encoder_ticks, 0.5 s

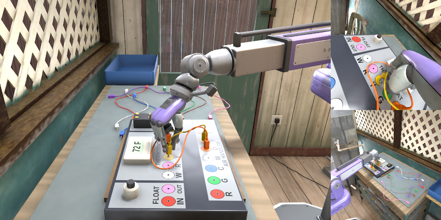R joints -17 86 142 18 -53 -16, 714 279 84, -9 12 -99, 87 50 -1, 0, tips 16 38 121, 16 61 122, 7 33 71, -8 29 65, -17 31 57. Torso joints 686. Base. Camera 738 908 467, -2 -92 -40, -100 2 0
1851,3026,142,2254,1449,1861,0,16,38,121,16,61,122,7,33,71,-8,29,65,-17,31,57,686,0,0,2048

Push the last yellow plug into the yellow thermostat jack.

1872,3007,150,2360,1433,1679,0,22,77,96,25,19,99,7,33,71,-8,29,64,-16,31,58,686,0,0,2048
